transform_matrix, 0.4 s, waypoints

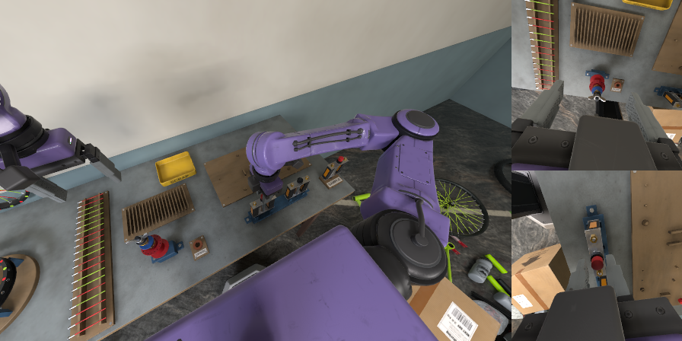R 325 -168 143, 0 0 -100, 100 4 0, 28. L 443 201 312, 0 0 -100, 0 -100 0, 94. Base. Head -27 55. Camera 115 -33 626, 52 -26 -82, -45 -89 0
right matrix: -0.040 0.999 0.003 0.325 0.999 0.040 0.003 -0.168 0.003 0.003 -1.000 0.143; gripper: 0.028
left matrix: 1.000 -0.001 0.000 0.443 -0.001 -1.000 0.000 0.201 0.000 0.000 -1.000 0.312; gripper: 0.094
base: 0.000 0.000 0.000
head: -0.470 0.953

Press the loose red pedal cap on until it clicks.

right matrix: -0.039 0.999 0.000 0.325 0.999 0.039 0.003 -0.168 0.003 0.001 -1.000 0.153
left matrix: 1.000 0.000 0.000 0.443 0.000 -1.000 0.000 0.201 0.000 0.000 -1.000 0.313
base: -0.001 0.000 0.000
